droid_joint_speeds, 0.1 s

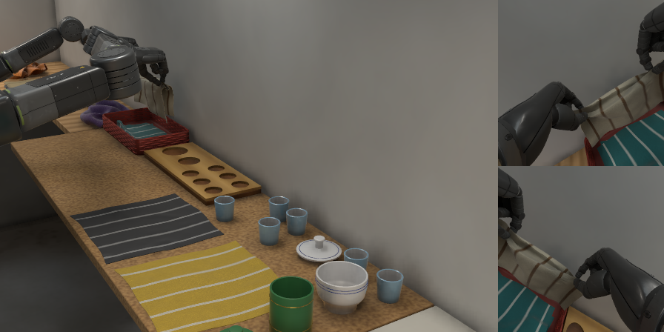R joints 111 9 -92 74 -142 75 -94, 714 11 194, 45 1 -89, 88 -18 44, 0, tips 18 41 123, 19 55 124, 7 45 62, -10 43 56, -22 42 51. L joints 88 31 -49 65 66 -52 4, 765 181 193, 36 -26 -89, -84 33 -44, 0, tips 16 -43 123, 16 -57 124, 7 -45 63, -10 -43 56, -22 -42 51. Torso joints 165. Base. Camera -380 -1375 602, 68 65 -35, 69 -72 0

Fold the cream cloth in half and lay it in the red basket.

[-0.15, -0.20, -0.13, -0.46, -0.26, -0.33, 0.06, 1.00, 0.000, 0.000, 0.000, 0.000, 0.000, 0.000, 0.000, 0.000, 0.000, 0.000, 0.000, 0.000, 0.000, 0.000, 0.000, -0.06, -0.22, 0.12, -0.59, 0.24, 0.38, -0.59, 1.00, 0.000, 0.000, 0.000, 0.000, 0.000, 0.000, 0.000, 0.000, 0.000, 0.000, 0.000, 0.000, 0.000, 0.000, 0.000, 0.000, 0.000, 0.000, 0.00]
